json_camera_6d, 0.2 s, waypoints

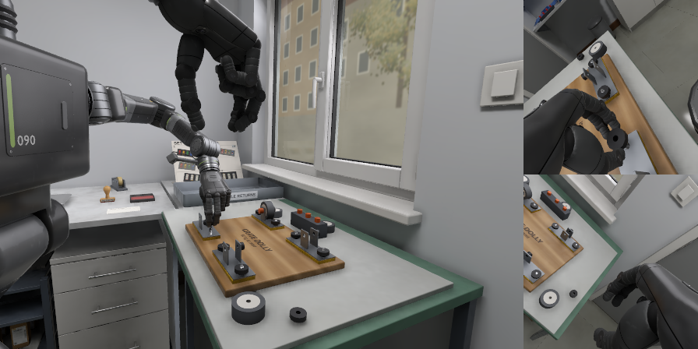R -53 -67 339, -2 99 15, 81 -8 58, 37, tips 15 21 124, 24 72 125, 6 73 125, -10 40 66, -22 39 59. L -146 128 784, -2 99 15, -44 -14 89, 19, tips 15 -29 124, 24 -65 125, 6 -61 125, -10 -43 56, -22 -42 51. Base. Camera 335, 2 -99 -15
{"right": {"position": [-0.053, -0.067, 0.339], "rotation": [-0.583, -0.133, 0.802, 0.813, -0.076, 0.578], "gripper": 0.037, "thumb": [0.015, 0.021, 0.124], "index": [0.024, 0.072, 0.125], "middle": [0.006, 0.073, 0.125], "ring": [-0.010, 0.040, 0.066], "little": [-0.022, 0.039, 0.059]}, "left": {"position": [-0.146, 0.128, 0.784], "rotation": [-0.900, 0.045, -0.434, -0.435, -0.142, 0.889], "gripper": 0.019, "thumb": [0.015, -0.029, 0.124], "index": [0.024, -0.065, 0.125], "middle": [0.006, -0.061, 0.125], "ring": [-0.010, -0.043, 0.056], "little": [-0.022, -0.042, 0.051]}, "base": [0.000, 0.000, 0.000]}

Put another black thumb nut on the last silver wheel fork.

{"right": {"position": [-0.053, -0.067, 0.339], "rotation": [-0.583, -0.134, 0.802, 0.813, -0.076, 0.578], "gripper": 0.037, "thumb": [0.014, 0.021, 0.124], "index": [0.024, 0.072, 0.126], "middle": [0.006, 0.072, 0.125], "ring": [-0.010, 0.040, 0.066], "little": [-0.021, 0.039, 0.059]}, "left": {"position": [-0.145, 0.129, 0.784], "rotation": [-0.900, 0.045, -0.433, -0.435, -0.142, 0.889], "gripper": 0.005, "thumb": [0.016, -0.045, 0.119], "index": [0.022, -0.055, 0.122], "middle": [0.006, -0.055, 0.122], "ring": [-0.011, -0.043, 0.056], "little": [-0.022, -0.042, 0.051]}, "base": [0.000, 0.000, 0.000]}
